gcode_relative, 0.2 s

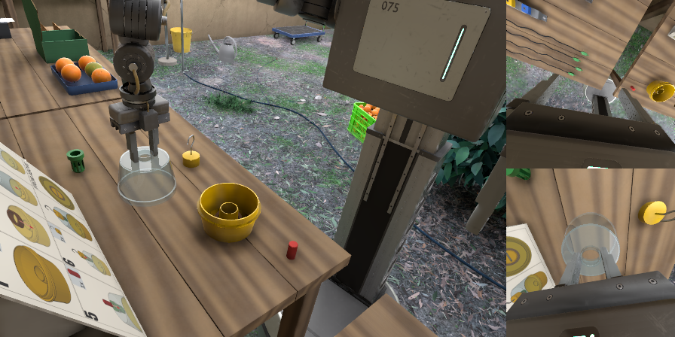R 519 -364 920, 0 0 -100, -100 8 0, 36. L 561 294 1160, 0 0 -100, 0 -100 0, 110. Base. Camera 864 226 1340, -65 -52 -56, -67 74 9

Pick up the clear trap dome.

T1 G91 G1 X-0.3 Y0.5 Z3.8 A0.0 B0.0 C0.0 S27.0
